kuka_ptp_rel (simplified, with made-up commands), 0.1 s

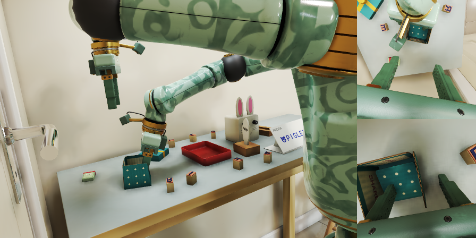R joints 95 -11 -103 60 97 -70 56, 566 147 22, 26 22 -94, 64 -77 0, 75. L joints 117 32 -93 77 142 -120 -54, 589 197 231, -1 0 -100, -63 77 1, 61. Torso joints 235. Base. Camera 82 654 313, 55 -81 -21, -84 -54 -9

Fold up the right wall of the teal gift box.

R: PTP_REL {A1 0.12, A2 0.15, A3 0.00, A4 0.33, A5 0.01, A6 -0.07, A7 0.20}
